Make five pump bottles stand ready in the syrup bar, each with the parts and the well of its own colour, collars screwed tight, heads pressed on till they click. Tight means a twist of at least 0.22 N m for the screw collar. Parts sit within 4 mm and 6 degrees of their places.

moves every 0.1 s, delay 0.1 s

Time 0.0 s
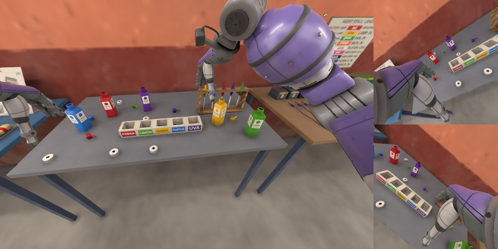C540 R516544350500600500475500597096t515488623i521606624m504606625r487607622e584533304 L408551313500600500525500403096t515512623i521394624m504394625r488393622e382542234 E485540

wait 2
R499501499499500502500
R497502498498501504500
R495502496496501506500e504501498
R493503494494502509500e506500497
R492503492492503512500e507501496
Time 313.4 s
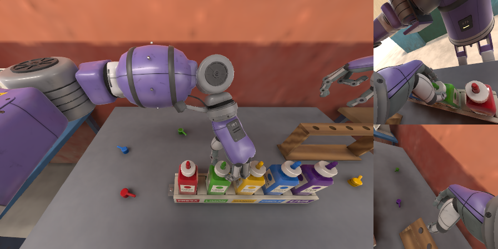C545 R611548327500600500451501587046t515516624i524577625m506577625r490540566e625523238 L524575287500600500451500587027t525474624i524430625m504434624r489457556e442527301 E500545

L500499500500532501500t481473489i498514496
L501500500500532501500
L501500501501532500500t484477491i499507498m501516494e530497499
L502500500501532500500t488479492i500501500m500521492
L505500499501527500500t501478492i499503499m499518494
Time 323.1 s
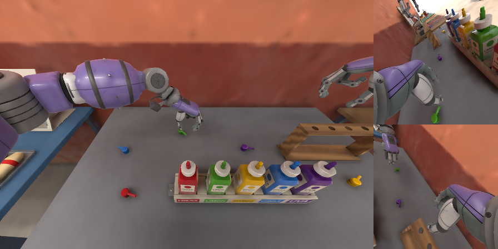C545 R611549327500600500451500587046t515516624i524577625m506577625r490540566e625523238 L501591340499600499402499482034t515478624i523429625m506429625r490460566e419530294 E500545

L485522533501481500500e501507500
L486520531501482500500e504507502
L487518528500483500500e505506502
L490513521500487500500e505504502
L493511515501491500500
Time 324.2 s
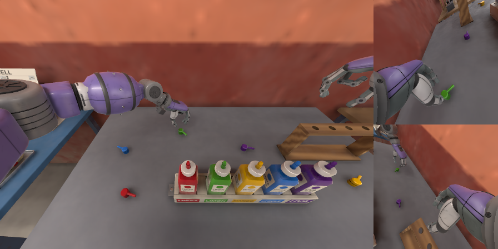C545 R611549327500600500451500587046t515516624i524577625m506577625r490540566e625523238 L493602356499600500414499449034t515478624i523429625m506429625r490460566e422534295 E500545

L500530498
L500527500t500496500i500503500m500503500
L500520500t500494500i500508500m500505500
L501512500i500505500m500505500
L500505500t500495500i500505500m500506500
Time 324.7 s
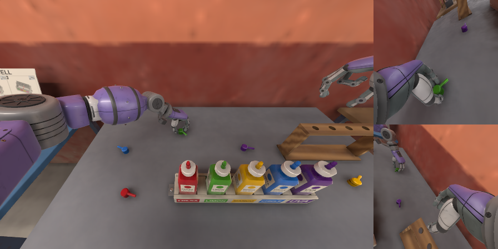C545 R611549327500600500451501587046t515516624i524577625m506577625r490540566e625523238 L493615356499600499414499449028t515475625i523432625m506431626r490460566e424542295 E500545

Lt500496500i500504500m500505500
Lt500499500i500501500m500501500
Lt501489497i500504499m500504498r500500499
L500498500t502479493i499508497m500509496r500500497
L501486500501502499500t502477491i499510496m500511495e497490500
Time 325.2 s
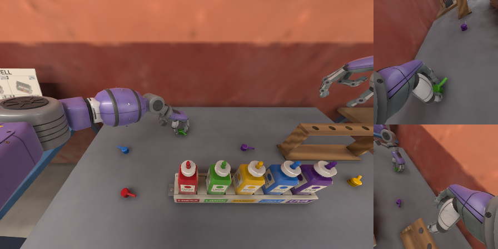C545 R611549327500600500451500587046t515516624i524577625m506577625r490540566e625523238 L493616356499600500414499449019t516470624i524437625m506435625r490460565e424543295 E500545

L502472498501505499500t501481494r500500497
L507464488500508500500t500485496i499509498m499510497r500500497
L513463476499511500500t501484495i498509498m499510496
L518464466500513500500t501482494m499510496r500500497
L521467462500513500500t502480494i498509497m500510496e494479499
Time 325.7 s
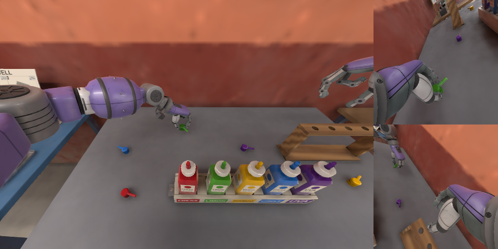C545 R611549328500600500451501587046t515516624i524577625m506577625r490540566e625523238 L496603351500600500409500459017t515469624i524438625m506436625r490460561e421536295 E500545

L523469460499513500500t502480493r500499497e496478499
L523469459499513500500
L523469458499513500500t501482494r500499498
L522469460500512500500
L523469459500512500500t501483494m499509496r500499499
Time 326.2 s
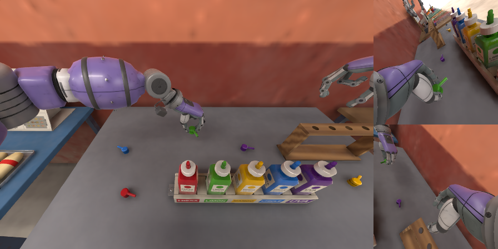C545 R611549327500600500451500587046t515516624i524577625m506577625r490540566e625523238 L507586330500600501402500481017t516469624i524437625m506436625r490459557e418525294 E500545

L523470460499512500500i499508497e508482502
L522470460499513500500t501483495r500499499e512482503
L523469460499513500500t501485496i499507498m500508497e513481503
L522470460499512500500t501481494i498509497m500510496
L522470460499512500500t501482494m500509496
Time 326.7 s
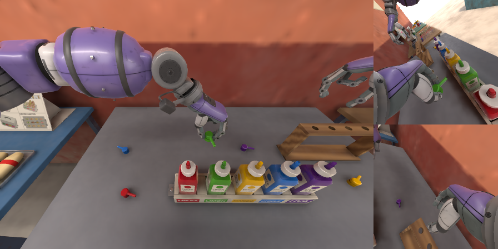C545 R611549327500600500451501587046t515516624i524577625m506577625r490540566e625523238 L519570309500600501400500503017t515470624i524438625m506436625r490457556e423516295 E500545

L520474464500512500500t501486496i499507498m500507497
L517481470500512500500t501485495
L511495480499509500500
L506507490499506500500t501486496e506504503
L502509496e503504502
